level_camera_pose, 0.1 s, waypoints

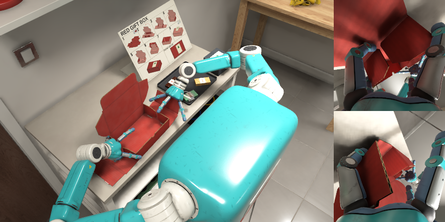R -23 961 802, -46 65 -60, -40 -76 -52, 122, tips 0 -62 122, 98 0 107, 0 73 123, -98 0 106. L -193 976 626, 45 69 57, -78 0 62, 126, tips 0 93 110, 45 0 123, 0 -81 120, -84 0 117. Base. Camera 1901, -1 76 64, 100 2 0
R494740451454565440460424448122t500500500i500500500m500500500r500500500 L452744406545569557422500562126t500500500i500500500m500500500r500500500 B500500500

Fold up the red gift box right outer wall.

R495736452444549433475413457125t500498504i499500500 L452745407545569557421500562126t500498501i517500499m500506503r500500499
